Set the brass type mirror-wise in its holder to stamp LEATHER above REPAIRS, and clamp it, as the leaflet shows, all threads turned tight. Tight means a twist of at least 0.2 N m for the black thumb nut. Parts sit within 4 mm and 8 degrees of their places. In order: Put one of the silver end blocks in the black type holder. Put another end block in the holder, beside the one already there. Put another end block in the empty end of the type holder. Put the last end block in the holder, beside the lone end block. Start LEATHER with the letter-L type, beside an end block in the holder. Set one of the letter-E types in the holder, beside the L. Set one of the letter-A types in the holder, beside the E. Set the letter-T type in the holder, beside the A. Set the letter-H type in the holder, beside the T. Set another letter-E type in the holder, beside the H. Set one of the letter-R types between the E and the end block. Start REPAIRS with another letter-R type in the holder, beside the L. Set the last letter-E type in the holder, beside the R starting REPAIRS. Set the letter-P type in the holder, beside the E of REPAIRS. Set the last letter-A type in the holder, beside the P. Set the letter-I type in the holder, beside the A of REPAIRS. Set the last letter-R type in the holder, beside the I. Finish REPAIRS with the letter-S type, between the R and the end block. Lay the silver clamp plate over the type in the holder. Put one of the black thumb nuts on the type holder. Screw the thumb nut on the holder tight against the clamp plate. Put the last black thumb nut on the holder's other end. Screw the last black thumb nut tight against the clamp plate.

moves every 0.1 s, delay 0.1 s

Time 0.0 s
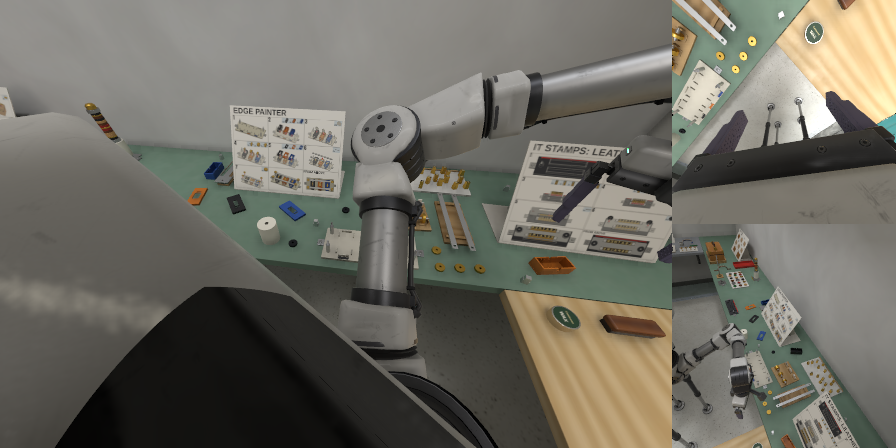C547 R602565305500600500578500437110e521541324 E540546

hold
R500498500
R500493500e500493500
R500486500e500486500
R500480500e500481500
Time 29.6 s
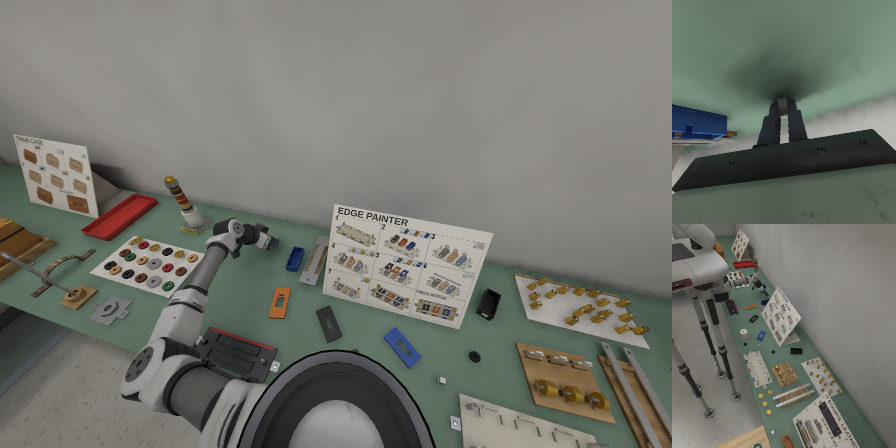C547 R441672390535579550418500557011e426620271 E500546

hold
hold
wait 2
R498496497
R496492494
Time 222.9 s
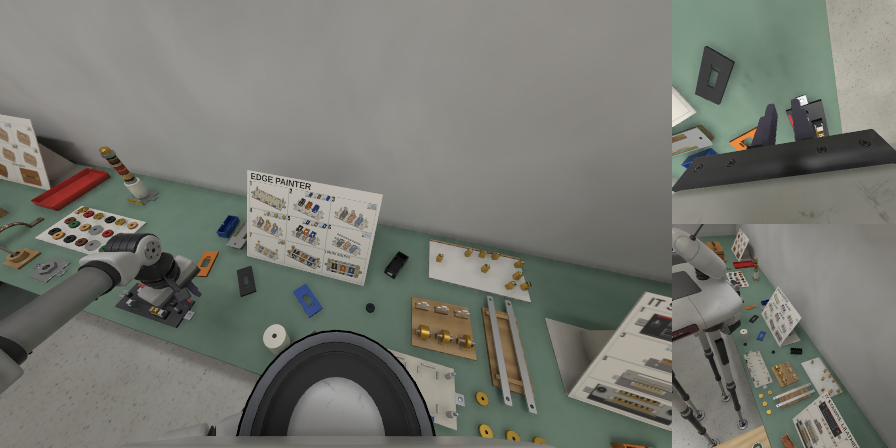C550 R409650308499600500461500408021e418558225 E500549

R564500504500508499500e498497512
R564501505500509499500
R564501506500509499500
R564500507500508499500
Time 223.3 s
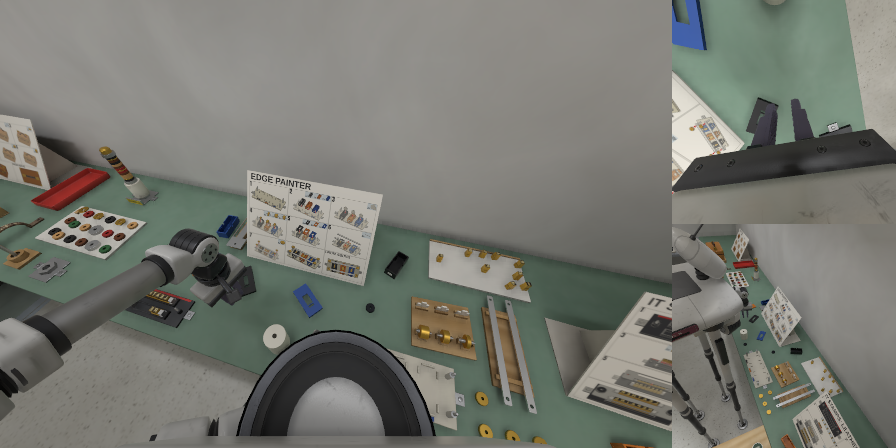C550 R437650310499600500450500413021e417556230 E500549

R564500508500509499500
R564500510500509499500
R563500513500509500500
R562500515500510500500
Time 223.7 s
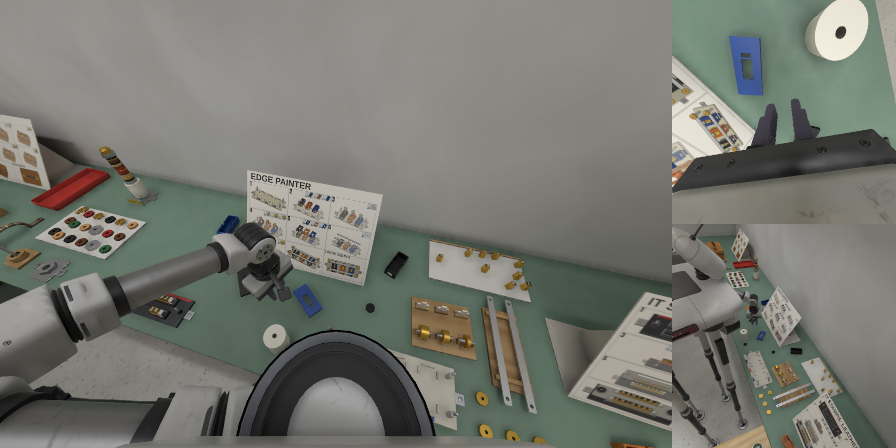C550 R465650315500600500439500421021e415557248 E500549

R562500514500510499500
R562500512500509499500
R563500507500509500500
R564500501500510500500
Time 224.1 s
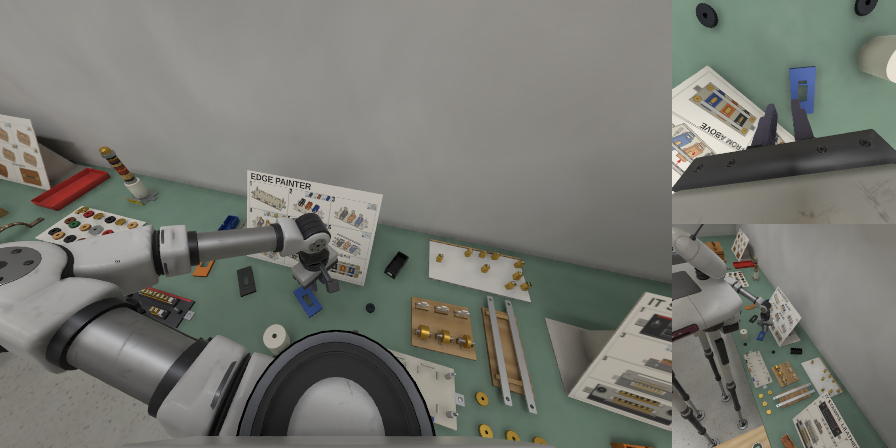C550 R492650321500600500428500430021e420560277 E500549

R563500495500510499500
R563500491500510499500
R563500491500509500500e547513556
R563500492500509500500
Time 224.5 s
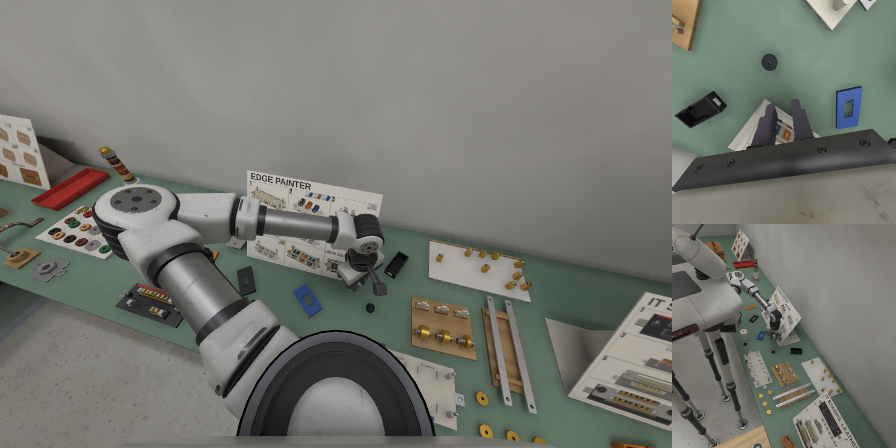C550 R520650320500600500419500442021e436563306 E500549

R563500494500509499500
R564499497500509499500
R564500499500509500500
R563500501500509500500
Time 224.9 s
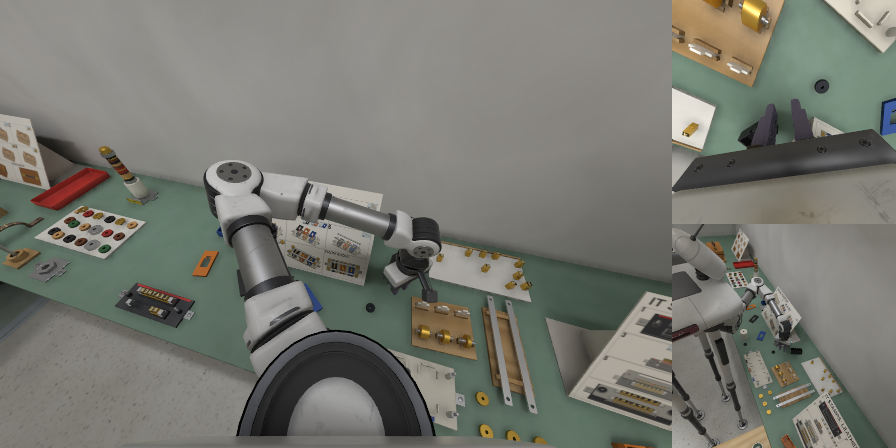C550 R548649318500600500412500453021e462568327 E500549

R563500502500509499500
R563500503500509499500
R564500504500508499500
R564500505500507499500
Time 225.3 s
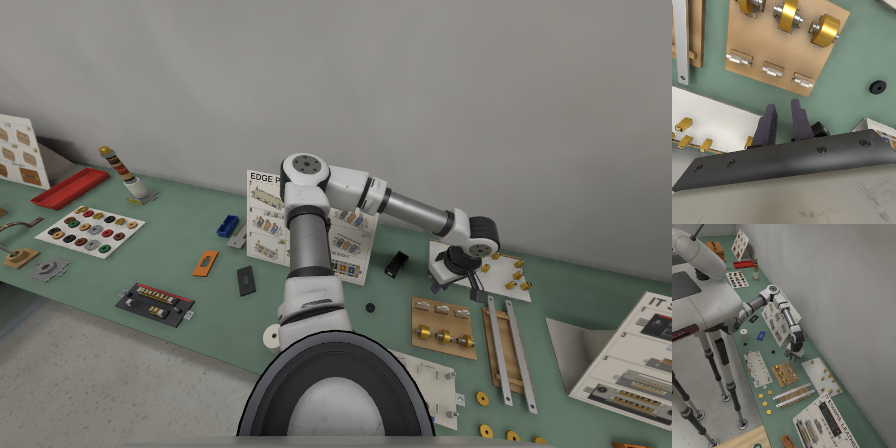C550 R576649319500600500406499466021e490571336 E500549

R563500506500507500500
R563500506500507500500
R564500506501507499500
R563501506501506499500
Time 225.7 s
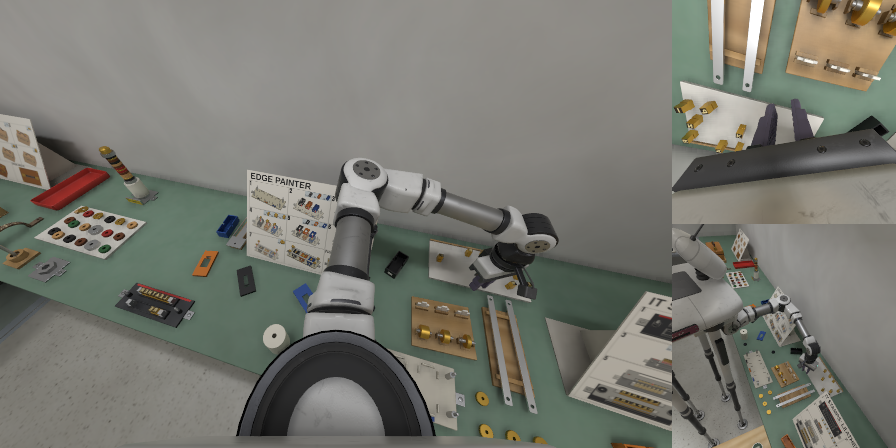C550 R604649322499600499403499476021e518574336 E500549

R561502507501505499500
R557504507500505499500
R542509505500504499500
R525513504501502499500
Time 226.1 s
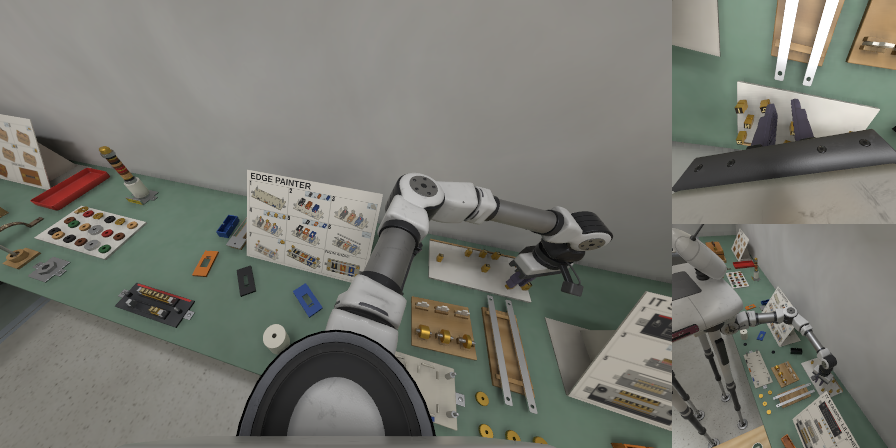C550 R631650324499600499401499485021e543578328 E500549

R511509504
hold
hold
hold
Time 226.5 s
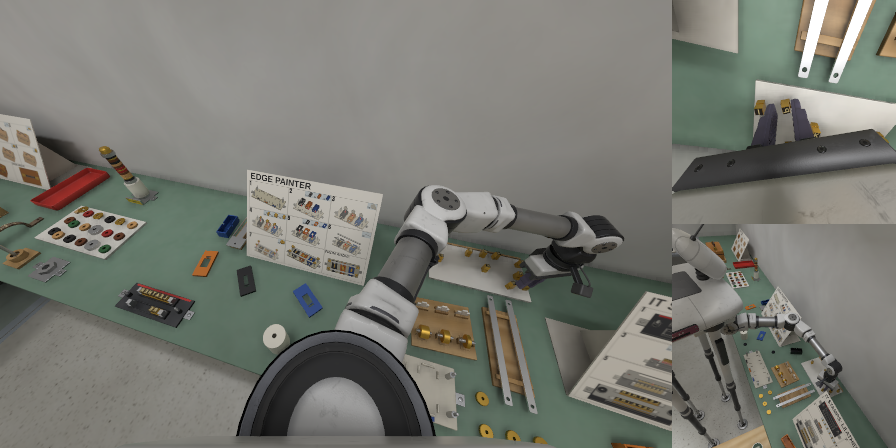C550 R638654325500600500401500486021e549581325 E500549

hold
hold
hold
R500508509
R500516516
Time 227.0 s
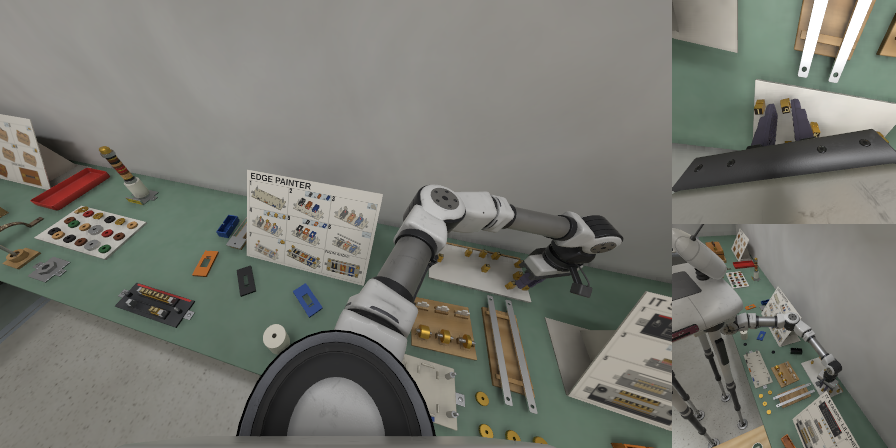C550 R638654326500600500401500487021e549581325 E500549

R500516512
R500512504
R499510500
R500511499
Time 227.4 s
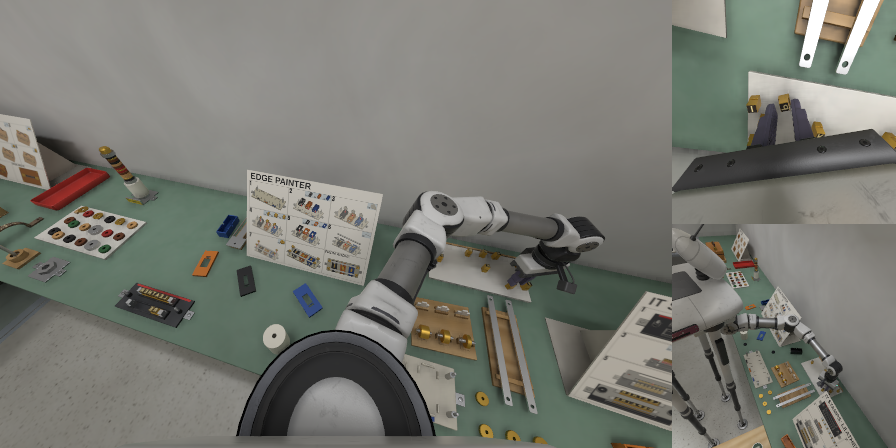C550 R638660330500600500401500486021e550584324 E500549

R500508500
R500504500
R500501500
hold
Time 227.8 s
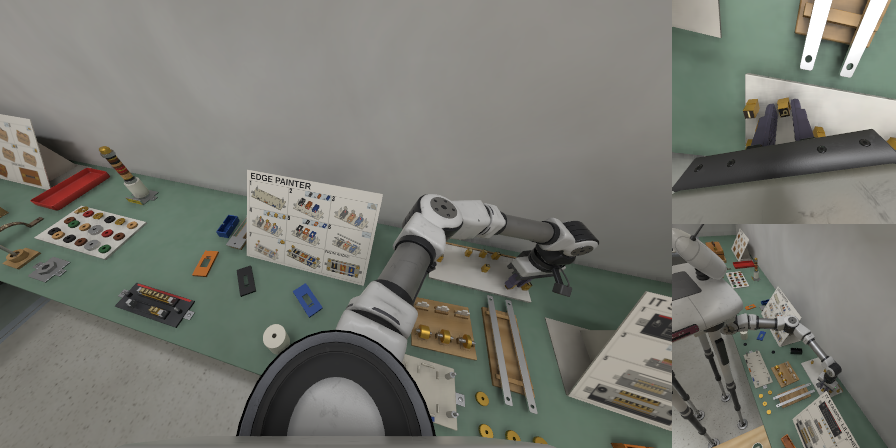C550 R638663330500600500401500486021e550586324 E500549

R500501500500500500479
hold
R500500500
hold
hold
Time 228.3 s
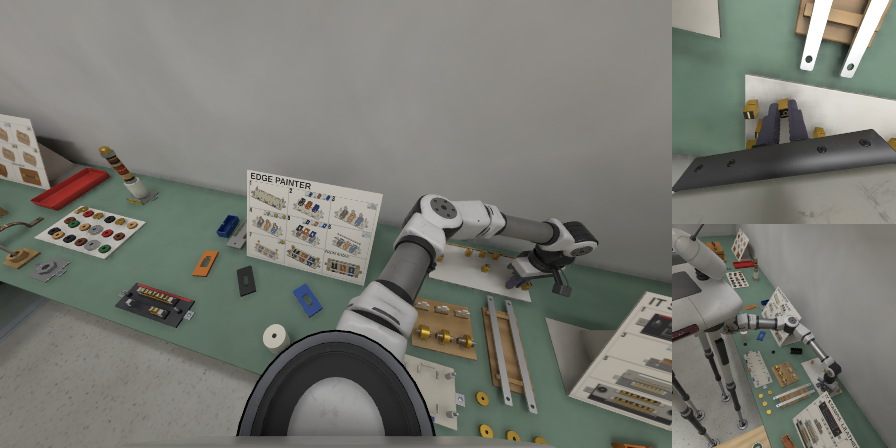C550 R638664330500600500401500486012e550586324 E500549

hold
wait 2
R499481500
R494464499500501500500
R474462497500504500500
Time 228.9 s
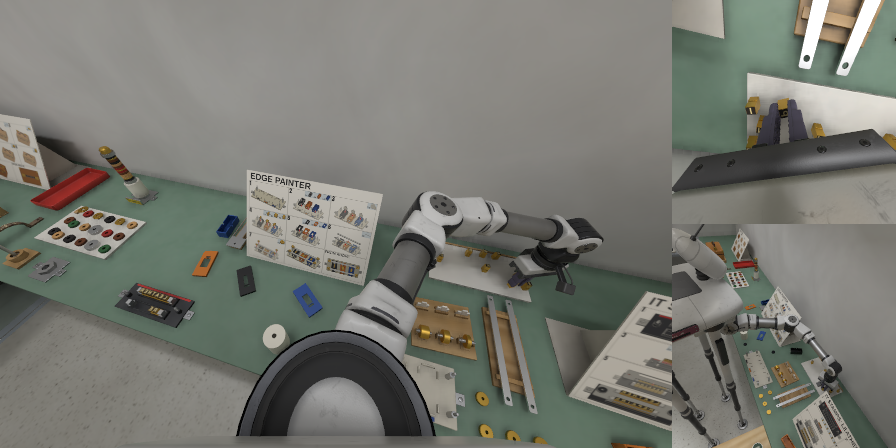C550 R637658330500600500401500487012e549584324 E500549

R452472495500507500500
R440481494500508500500
R436487493499509501500
R435491492499510501500
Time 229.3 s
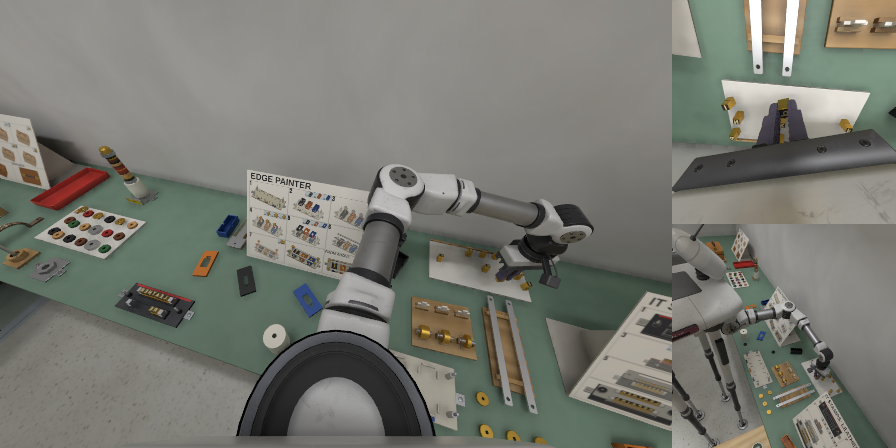C550 R617647327501600501400501497012e531575333 E500549

R434493492499511501500
R434494492499512501500
R434495492500513501500
R434496493500513500500
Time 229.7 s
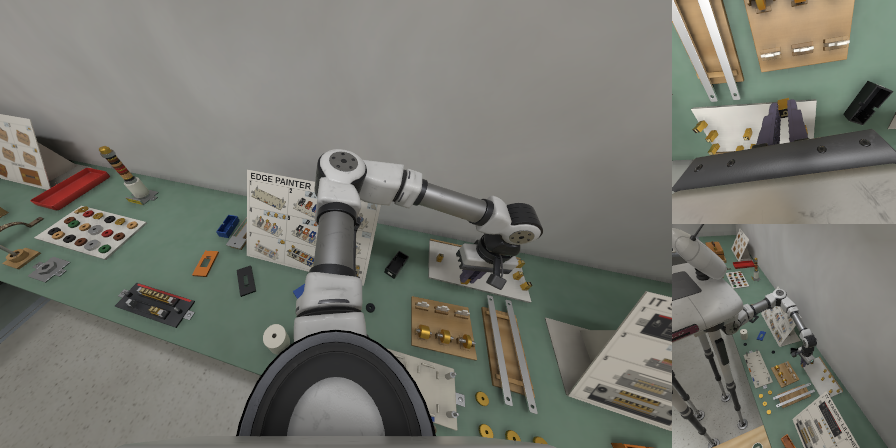C550 R588644323500600500401500514012e504569337 E500549

R434496494499514500500e434496489
R434496495499514501500e434497484
R434496496500515501500
R435497497500515501500
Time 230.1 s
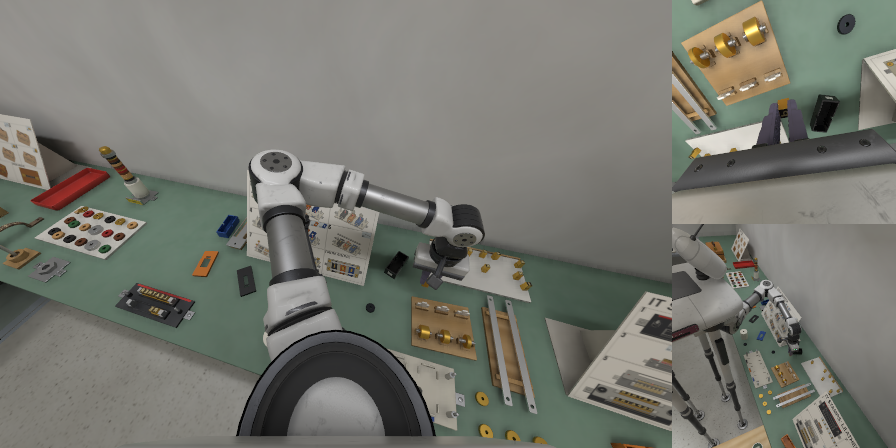C550 R559642320500600500406500534012e475567332 E500549

R434497499500515500500
R434497502500516500500
R434498504500516501500
R435499507500516501500
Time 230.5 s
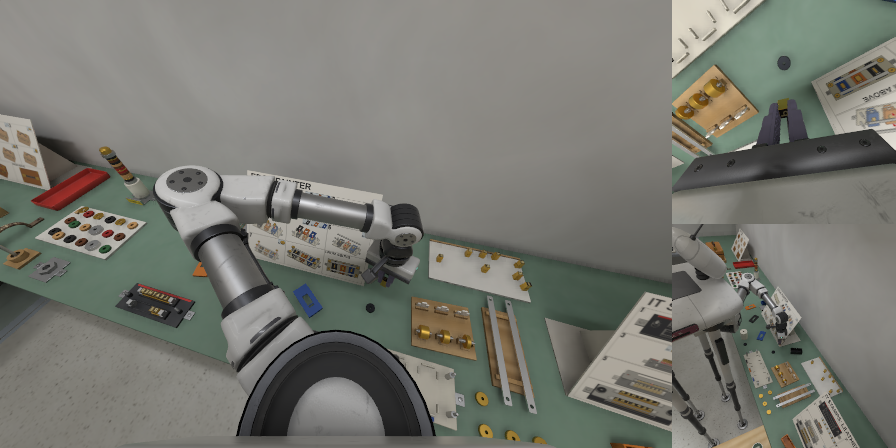C550 R531641320501600500417500555012e446564315 E500549

R435500509500516501500e451500438
R434500507500517501500
R434500502500517501500
R435500496500516501500
